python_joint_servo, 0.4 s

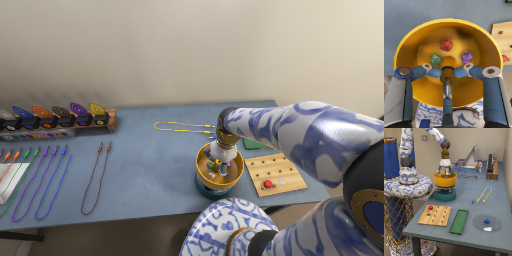R joints -37 1 -3 134 0 45 133, 305 165 180, -1 0 -100, -16 -99 0, 25, tips 0 -21 132, 18 10 131, -17 9 131. Torso joints 586. Base. Head 19 52. Camera 11 175 753, 58 20 -79, 32 -95 0
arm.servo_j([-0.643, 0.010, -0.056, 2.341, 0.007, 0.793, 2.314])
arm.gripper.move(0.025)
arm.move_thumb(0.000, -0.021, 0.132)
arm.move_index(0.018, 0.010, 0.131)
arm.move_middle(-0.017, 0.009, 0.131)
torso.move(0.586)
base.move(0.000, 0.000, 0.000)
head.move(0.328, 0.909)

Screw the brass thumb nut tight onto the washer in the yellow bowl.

arm.servo_j([-0.641, 0.008, -0.049, 2.349, 0.008, 0.782, 2.937])
arm.gripper.move(0.011)
arm.move_thumb(0.000, -0.021, 0.131)
arm.move_index(0.018, 0.009, 0.131)
arm.move_middle(-0.017, 0.008, 0.130)
